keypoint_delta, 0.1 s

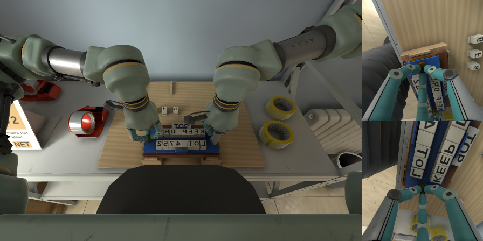R 106 407 235, 0 100 0, 25 0 97, 9, tips 0 -12 147, 11 6 147, -11 6 147. L -105 406 236, 0 100 0, -28 0 96, 9, tips 0 12 147, 11 -7 147, -11 -6 147. Base. Head 0 54. Camera 1416, 0 81 58, 100 0 0

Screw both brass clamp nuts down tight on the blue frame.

R500500499517500506483500495t500500500i500500500m500501500 L500500499488500487512500514t500500500i500501500m500499501 B500500500
